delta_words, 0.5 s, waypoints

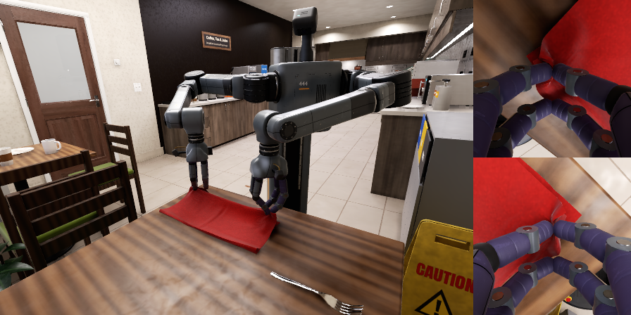R -160 390 842, 0 100 0, -10 0 99, 0, tips 22 -7 176, 22 11 176, -22 7 176, -22 -5 176. L 84 390 662, -2 100 -1, -98 -2 -20, 0, tips 22 8 177, 22 -9 176, -22 -7 177, -22 7 177. Camera 1194, -1 32 95, 100 4 0

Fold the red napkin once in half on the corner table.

R right 2 down 28 away 7 tipaway 0 open 1t500531481i500456472m500457471r500543470 L right 4 down 28 away 4 tipaway 1 tipright 1t500484492i500522490m500524488r500476488
